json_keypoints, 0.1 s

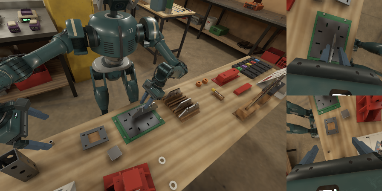R 526 -377 211, -5 48 -87, 100 8 -1, 110. L 447 32 102, 8 -45 -89, -98 -18 0, 28. Base. Camera 851 -211 651, -60 34 -72, 40 91 10
{"right": {"points": [532.4, -435.3, 315.6, 461.6, -382.9, 211.4, 591.2, -371.9, 210.1]}, "left": {"points": [437.2, 85.8, 208.5, 423.5, 27.4, 101.9, 470.7, 35.9, 101.9]}, "base": [0.0, 0.0, 0.000]}

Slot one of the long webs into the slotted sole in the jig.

{"right": {"points": [532.2, -435.5, 315.8, 461.4, -383.1, 211.6, 590.9, -372.1, 210.2]}, "left": {"points": [436.5, 93.0, 204.3, 423.2, 32.6, 98.7, 470.5, 41.1, 98.8]}}
